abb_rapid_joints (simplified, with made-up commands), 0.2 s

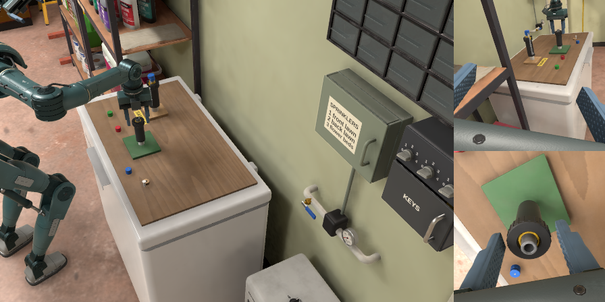R joints 47 98 -53 101 -86 84 -50, 337 -534 128, 0 -1 -100, 82 -58 0, 56. L joints 25 38 7 98 -57 89 -78, 438 229 277, 7 -99 -7, -91 -4 -41, 110. Torso joints 340. Base. Camera -461 -1615 1142, 57 48 -66, 65 -76 1
T_ROB_R: MoveAbsJ [47.3,98.0,-52.6,101.2,-86.0,84.0,-49.8], v10, fine, tool0;
T_ROB_R: g_MoveTo 56.0;
T_ROB_L: MoveAbsJ [25.2,38.1,7.0,98.4,-57.1,89.2,-77.9], v10, fine, tool0;
T_ROB_L: g_MoveTo 110.0;
Set_torso [340.4];
Set_base [0.0,0.0,0.0];

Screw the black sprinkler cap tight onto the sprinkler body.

T_ROB_R: MoveAbsJ [46.8,98.0,-52.1,101.0,-85.7,84.1,-78.4], v10, fine, tool0;
